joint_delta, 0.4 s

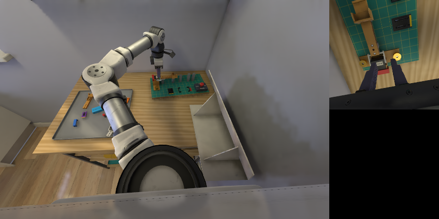R joints -37 99 91 74 82 92 48, 855 1 123, 1 1 -100, -100 -8 -1, 31. Torso joints 640. Base. Head -3 54. Camera 243 -4 571, 58 -3 -81, -6 -100 0

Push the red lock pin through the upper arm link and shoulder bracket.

R318499470659496508532500 B500500500
